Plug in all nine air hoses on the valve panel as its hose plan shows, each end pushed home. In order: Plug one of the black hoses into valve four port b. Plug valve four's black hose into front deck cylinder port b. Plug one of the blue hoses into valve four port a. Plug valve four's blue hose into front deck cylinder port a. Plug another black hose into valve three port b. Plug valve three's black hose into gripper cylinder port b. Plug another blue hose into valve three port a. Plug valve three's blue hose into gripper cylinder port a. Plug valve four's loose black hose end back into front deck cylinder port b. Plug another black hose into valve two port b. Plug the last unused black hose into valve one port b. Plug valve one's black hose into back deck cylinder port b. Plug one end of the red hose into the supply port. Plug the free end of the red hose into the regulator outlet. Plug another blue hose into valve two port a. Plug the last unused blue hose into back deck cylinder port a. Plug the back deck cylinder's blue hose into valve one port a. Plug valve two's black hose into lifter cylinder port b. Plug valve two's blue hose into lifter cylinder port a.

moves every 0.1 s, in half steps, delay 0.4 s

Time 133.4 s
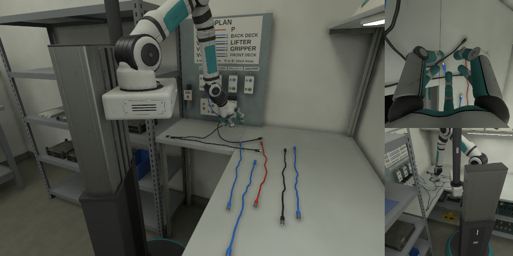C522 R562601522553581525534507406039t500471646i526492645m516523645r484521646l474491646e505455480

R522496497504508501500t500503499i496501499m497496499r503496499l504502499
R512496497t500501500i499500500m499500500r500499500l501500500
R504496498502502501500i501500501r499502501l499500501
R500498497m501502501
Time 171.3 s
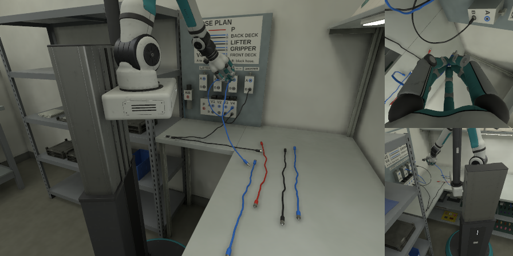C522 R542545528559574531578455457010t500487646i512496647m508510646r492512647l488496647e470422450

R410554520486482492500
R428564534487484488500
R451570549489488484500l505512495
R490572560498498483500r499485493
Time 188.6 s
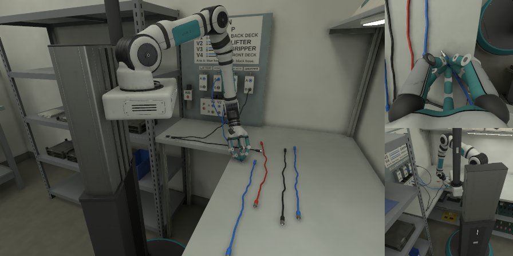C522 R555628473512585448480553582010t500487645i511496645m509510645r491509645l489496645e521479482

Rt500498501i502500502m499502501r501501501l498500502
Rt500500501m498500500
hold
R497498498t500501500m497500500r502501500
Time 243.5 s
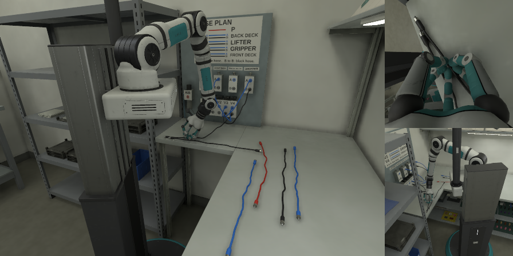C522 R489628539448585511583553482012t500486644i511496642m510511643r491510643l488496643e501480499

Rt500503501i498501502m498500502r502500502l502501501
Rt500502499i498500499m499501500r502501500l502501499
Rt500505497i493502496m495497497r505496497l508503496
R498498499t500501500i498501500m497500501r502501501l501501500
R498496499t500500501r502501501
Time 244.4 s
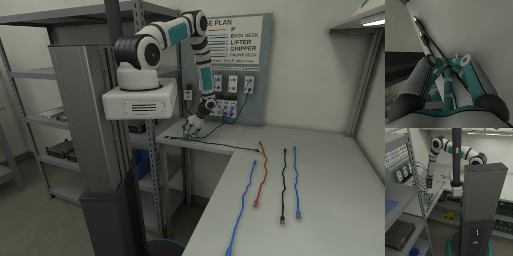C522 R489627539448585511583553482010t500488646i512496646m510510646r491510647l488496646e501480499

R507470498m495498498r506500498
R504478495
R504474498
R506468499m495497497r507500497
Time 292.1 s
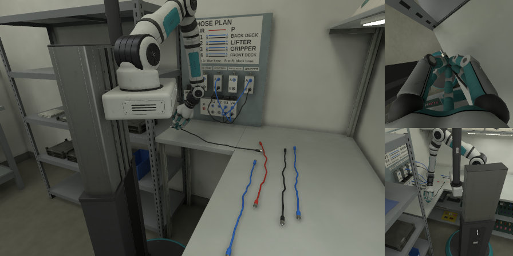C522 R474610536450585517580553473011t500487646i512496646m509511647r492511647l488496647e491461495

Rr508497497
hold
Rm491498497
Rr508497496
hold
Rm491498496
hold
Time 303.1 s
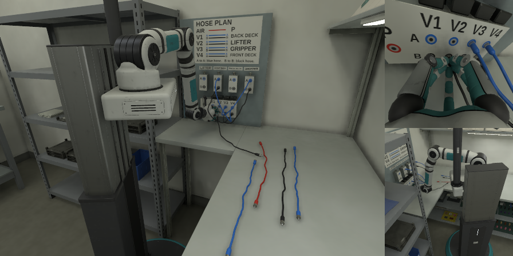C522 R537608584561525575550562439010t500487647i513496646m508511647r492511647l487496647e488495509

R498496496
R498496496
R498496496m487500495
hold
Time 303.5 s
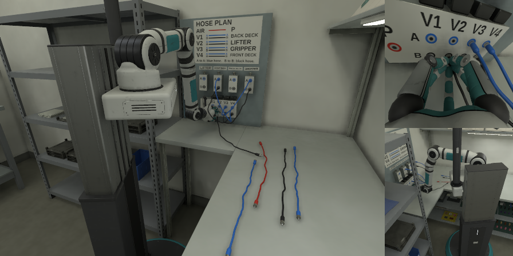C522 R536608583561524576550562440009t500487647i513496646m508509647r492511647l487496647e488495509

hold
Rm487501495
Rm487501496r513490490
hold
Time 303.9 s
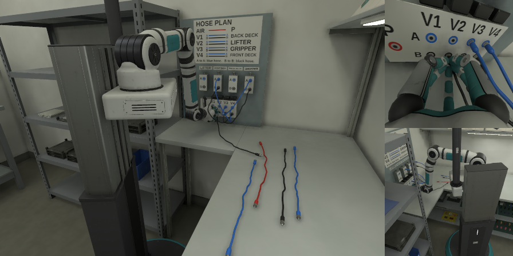C522 R536608583560523576551563441008t500487647i513496646m507509646r492510647l487496647e488495509

R498496496m487502496
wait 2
Rm488503496r514491490
R497496500t500496500i503499500m490506496r511494490l497499500
R498494503t500493500i506498500m493510496r509498491l494498500
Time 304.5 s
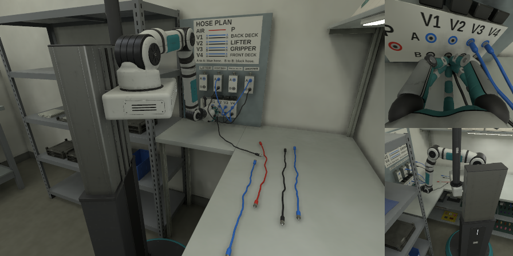C522 R536607583560523576551563441008t500487647i513496646m507509646r492510647l487496647e488495509

R496494502t500490500i509497500m496514497r506502491l491497500
R494494501t500489500i511497500m499517497r503505492l489496500
R494494501t500489500i512496500m503520498r499507494l488496500
R494494498t500492500m504518500r499506496
R492494497m505514501r496506500
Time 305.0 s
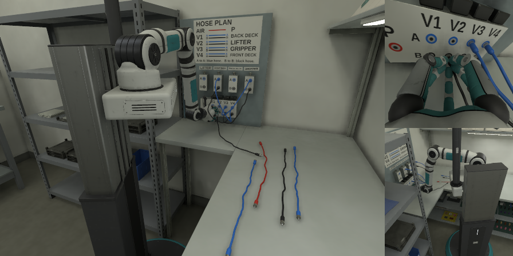C522 R536607583560523576551563441013t500484647i515495646m507511645r492512646l485495647e488494509

R493494500m506503503r495506502
R494494501m505494503r494504505
R496494499m504491503r494502506
hold
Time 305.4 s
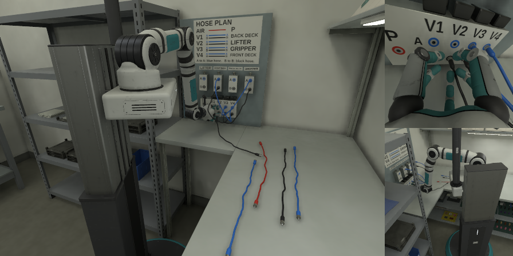C522 R535606584560523576551563441041t500470647i528491646m511531643r490521639l472491646e487493509

R498496499m501496501r498499503
hold
hold
hold
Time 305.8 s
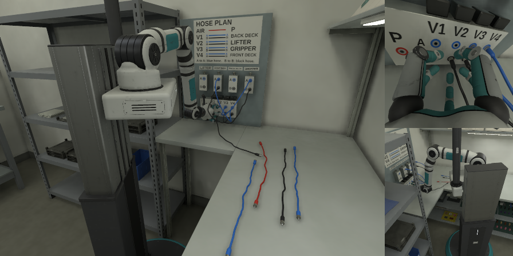C522 R534605585560523576551563441046t500469647i529490646m517528646r483526645l471491647e487493509

R481492488497498500500
R462484481493496502500
R449476475486498499500
R447474471478504496500
R459476472474510495500
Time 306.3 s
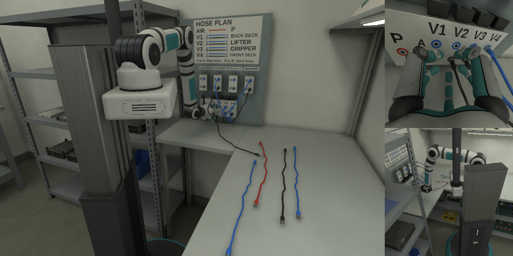C522 R534605585560523576551563441045t500469647i529490646m518525647r482525647l471491647e486493509

R471482476469516495500
R480484477466518495500
R485482476468520499500
R488482476470522503500
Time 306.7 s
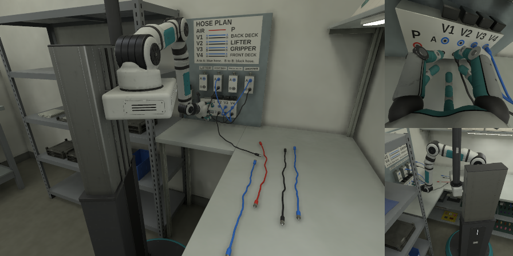C522 R523601579561532572551554433045t500469647i529490646m518525647r482525647l471491647e478480509

R488484476470522507500
R488482476472520514500
R485480474474516521500
R481474468475510527500
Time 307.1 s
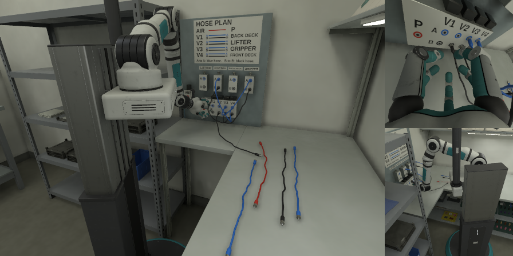C522 R520598573571546554542534416045t500469647i529490646m518525647r482525647l471491647e469471507

R480470460479504529500
R481468441484498525500
R484470421487496520500
R499478404488506513500
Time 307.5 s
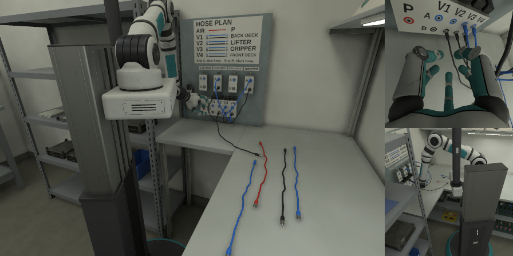C522 R517595568571561535528520406045t500469647i529490646m518525647r482525647l471491647e467463504

R515488396490518507500
R524496393492526504500
R528498391492530501500
R532500394492534501500
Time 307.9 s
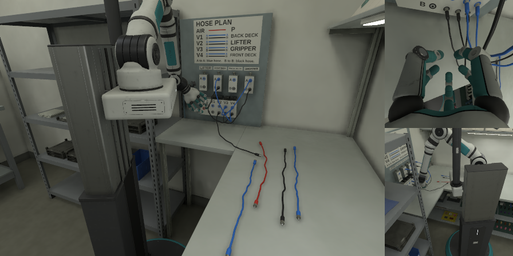C522 R512588552557578525525512404045t500469647i529490646m518525647r482525647l471491647e469447491

R532502397492536501500
R535502396491536498500
R535504399491536498500
R536506405493536500500
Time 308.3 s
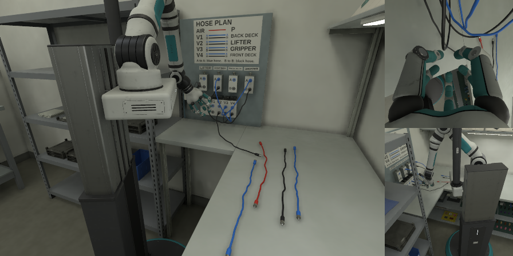C522 R518588529558581508506506400045t500469647i529490646m518525647r482525647l471491647e472442486

R536506407493538500500
R536506412494538498500
R535506416496538499500
R534506421496536499500
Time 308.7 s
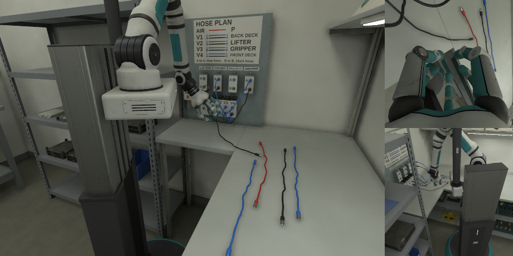C522 R526589506558581487478500402045t500469647i529490646m518525647r482525647l471491647e479441483

R533506425497536498500
R532506427497538498500
R532506427497538498500
R531508428498536496500
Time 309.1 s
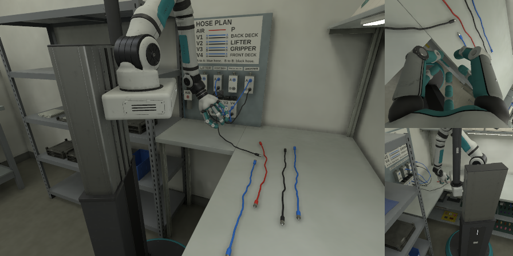C522 R534590487551580469451497413045t500469647i529490646m518525647r482525647l471491647e488443480

R530506430498536496500
R531506431498536496500
R530506433500536497500
R530504433501538496500
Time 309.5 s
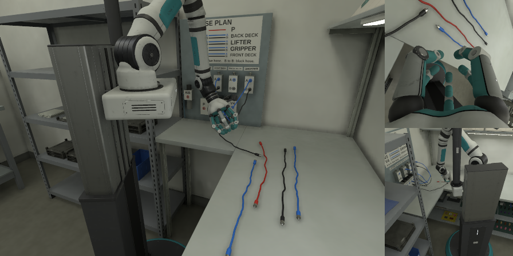C522 R542592470541579453428496430045t500469647i529490646m518525647r482525647l471491647e499446476

R529506431499538494500
R527506433499536494500
R529504434502536494500
R527504433502536494500
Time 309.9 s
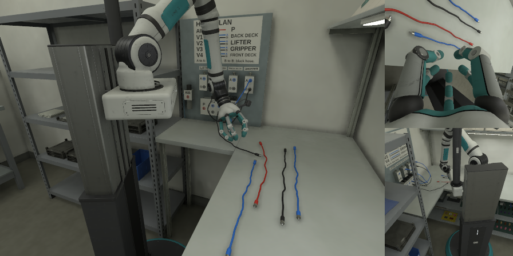C522 R549594455528578443411498454045t500469647i529490646m518525647r482525647l471491647e509448469

R527506433500536493500
R530506433500536493500
R530506433500536493500
R529504431500536493500
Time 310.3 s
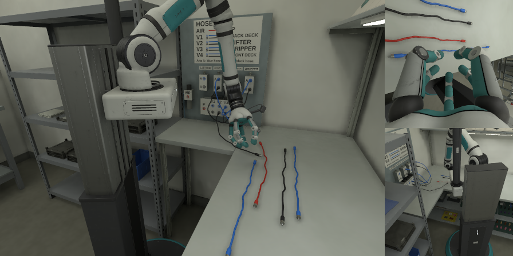C522 R556595440513577438402502481045t500469647i529490646m518525647r482525647l471491647e518452460

R527506430502536491500t500502500i499501500m499498500r501498500l501500500
R530506430502534491500t500501500i500501500r501499500
R530506430502534491500t500504498i495502498m496494497r504495497l506502498
R530506430502536491500t500501500i499500500m499498500r501499500l501500500
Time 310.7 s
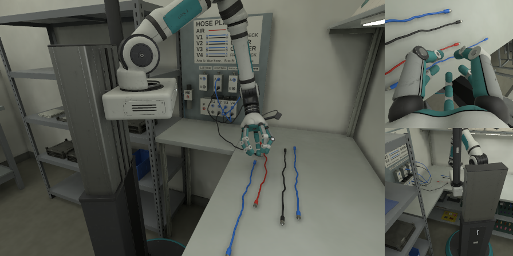C522 R562597426499577437401507509045t500469647i529490646m518525647r482525647l471491647e525456450

R530504430502534491500i501500500m500499500
R525504439502528491500t500502499i498501499m498497499r502497499l503501499
R519502452502522491500t500501500i500500501m500500501r500500501l500500501
R512502464500516493500m499499500r501499500l501500500
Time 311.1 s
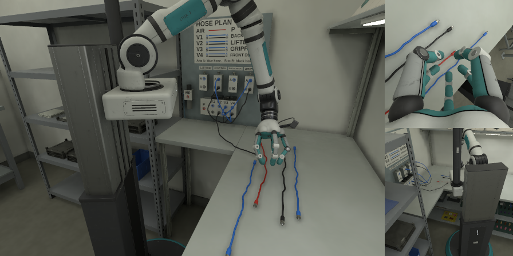C522 R569599412488579439406512533041t500471646i528491646m516523646r483523646l472491646e530459441

R508500476500510497500t500503499i497501499m497497498r502496498l504501498
R504500488t500500501i499500500m501501500r499501500l500500501
R502498494500502497500l499500501
Rt500498501
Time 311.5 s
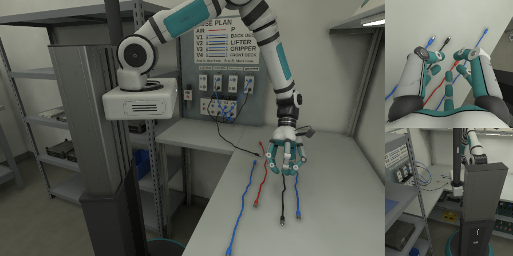C522 R575600398480581445418517555036t500473646i527492646m515521646r485521646l475491646e534463430

R497498498500500500500
hold
hold
hold
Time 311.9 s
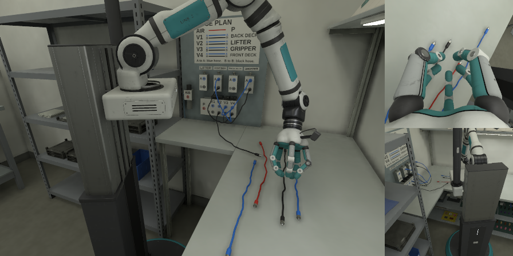C522 R576600396479581445420518558035t500473647i526492646m515520646r485521646l475492646e534464429

hold
R497500500
hold
R497500500
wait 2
R494512488t500502500i499500500m499499500r501499500l502501500
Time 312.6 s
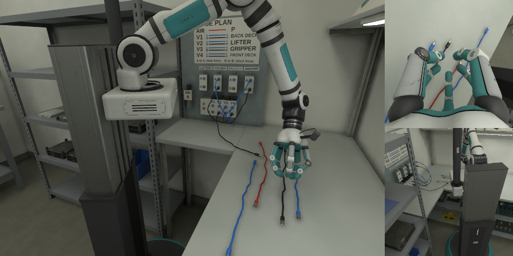C522 R576600396478581445420518558038t500473647i526492646m516522646r484522646l474491647e534464429

R489526474503500500500t500501500
R485540464504502498500t500504498i495502498m496495498r504495498l506502497
R482552457505502496500t500501500i500500501m499500500r500499500l501500500
R480560450507502498500t500501500i499500500m499500500r500499500l501500500
R480562450507502498500t500503499i497501498m498497498r502497498l504501498
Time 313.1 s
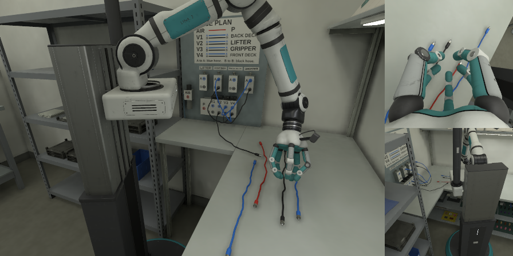C522 R575603395478581445420518558037t500473647i526492646m516521646r484522646l475492647e535465429

R483554460505502496500t500500501i500500501m501500501r500500501l499500501
R487542473t500501499i498501499m499498499r502499499l502501499
R492530484501500498500t500503498i494502498m497496498r503496498l505502498
R493524492t500499501i500500501m501501501r499501501l498499501
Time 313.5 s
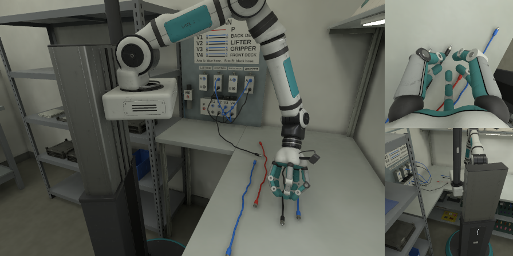C522 R571617384478584450422516560032t500476646i524492646m514519646r486519646l478493646e539473419

R495516496
R498510499t500498502i503499502m502502502r498502502l498499502
R500506500t500501500i499500500r500501500
R499504502t500505498i494502498m496495498r504495498l506502498
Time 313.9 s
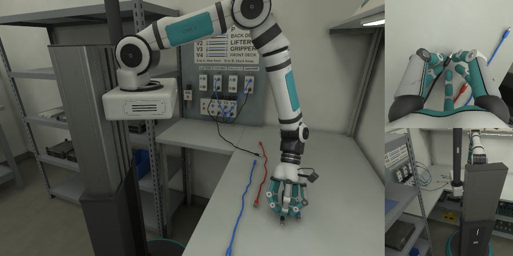C522 R570625380479585451422516561026t500478645i520494645m512517644r488517644l481494645e540479416

R499504502t500507497i491503496m494493496r505493497l508503496
R500504503t500505498i494502497m496495497r503495498l505502497
R500502503t500504499i495502498m497496498r503496498l505502498
R500502503t500502499i497501499m498497499r502497498
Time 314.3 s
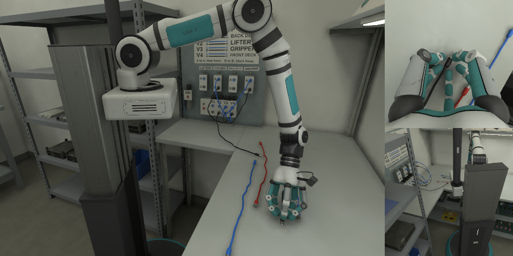C522 R570627380479585451422516561029t500477646i521493646m513518646r488518645l480493646e541481416

R499500502t500498502i503499503m502503503r498502503l497500503
Rt500500502i502499503m501502503r498500503l498501503
Ri501500503m501501503r498500503l499501503
Rt500503501i498501502m499498502r500498502l501501502
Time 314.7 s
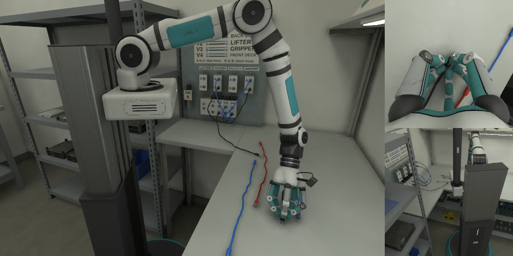C522 R570628381479585451422516561016t500483644i514496643m509512643r492514643l486494643e541482416

Rt500504500i496501500m498497500r501497501l502502501
Rt500501500i499500499m500499499r499500500l499501500
Rt500504498i494502497m496495497r502495498l505503498
Rt500505497i492503496m495493496r503493496l507504496
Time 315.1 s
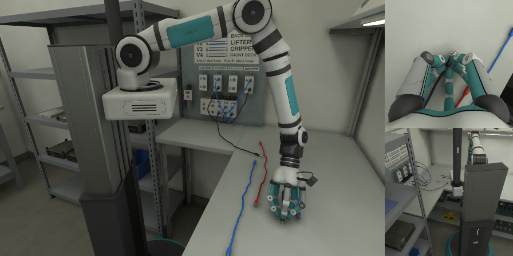C522 R570627381479585451422516561017t500483646i516495647m510514647r492513646l486494646e541482417

Rt500505498
Rm497496498
hold
hold
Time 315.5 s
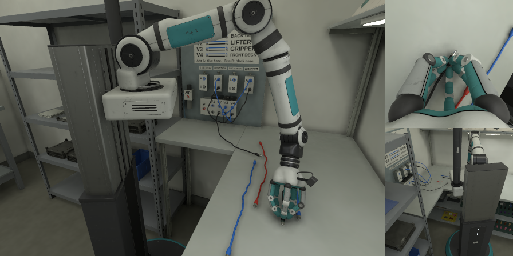C522 R570628381479585451422516561010t500487645i512496645m507510645r493512646l488495646e541482417

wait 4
R497496500
R497492500
R499486502
R501474506t500503498i494502497m497496497r503493496l507504496
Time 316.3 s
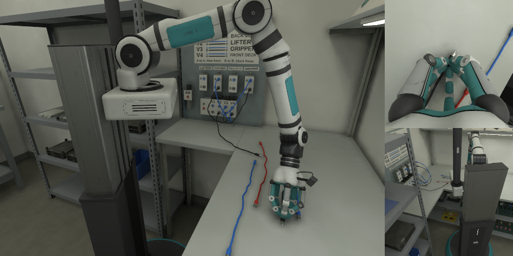C522 R570627381479585451422516561008t500488645i511496645m506509645r494512646l489495646e541482417

R502462507t500498501i503499501m502503502r498500501l498501501
R503450510t500501500i498501499m499499500r500496499l502502499
R503444512t500504498i494502497m497496497r503493496l506504496
R504448511i492503496m495494496r504491495l508504495
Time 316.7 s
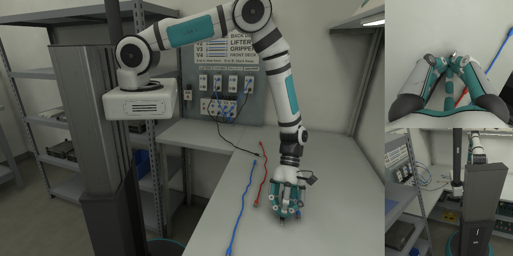C522 R570625381479585451422516561008t500488645i510496645m506509645r494512646l489495646e540479417

R502460507i494502497m497496497r503493496l507504496
R502476504t500503499
R499490502
hold
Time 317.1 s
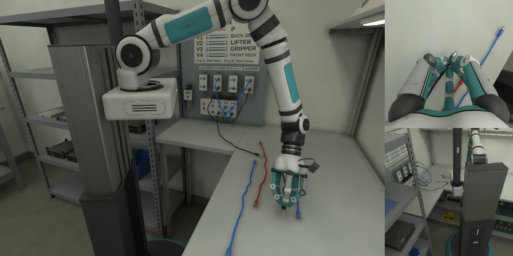C522 R571615384479585451422516561008t500488645i510496645m506509645r494512646l489495646e537470419

Rt500499501i503499502m502502502r498499501l498501501
Rt500501500i499500500m500500501r500497499l502502499
R498498499t500504498i494502497m497496497r503493496l507504496
Rt500500501i501500501m500500501r500497500l500502500
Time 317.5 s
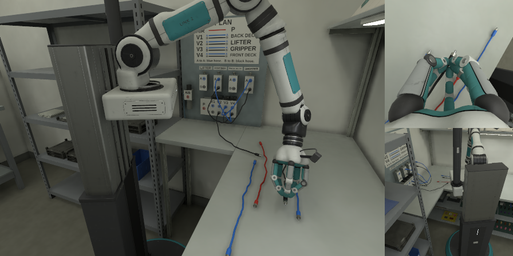C522 R572610385479585451422516561007t500488645i510497645m506509645r494512646l489495646e536468420

Rt500499501m501501501l500502500
Rr499497500
hold
Rr500496499l501503500
